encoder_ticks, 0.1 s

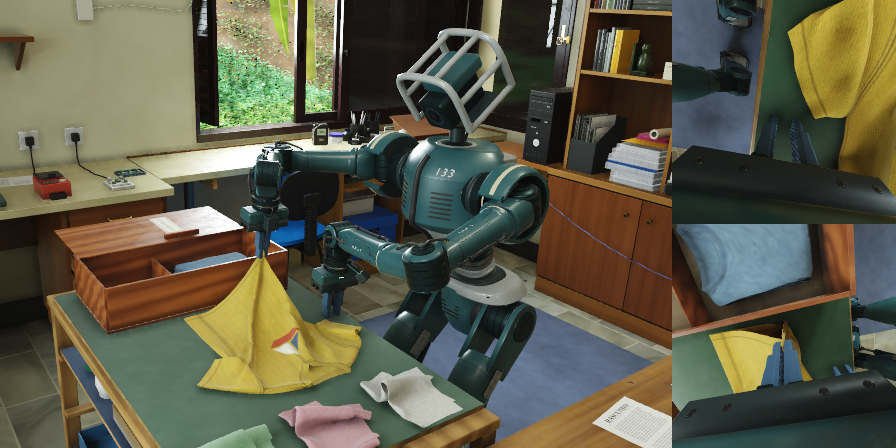R joints 88 45 -81 103 85 -102 -32, 462 -212 155, 2 -11 -99, -100 1 -3, 2. L joints 76 8 -95 102 74 -81 4, 348 -66 25, 1 -10 -100, 100 -1 1, 20. Torso joints 347. Base. Camera 1235 1148 764, -56 -76 -32, -81 58 3
3044,2557,1122,3224,3020,893,1688,2,2914,2144,971,3209,2890,1129,2096,20,347,0,0,2048

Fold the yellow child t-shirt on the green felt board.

3054,2554,1128,3223,3027,882,1690,0,2901,2145,958,3211,2880,1140,2100,21,347,0,0,2048
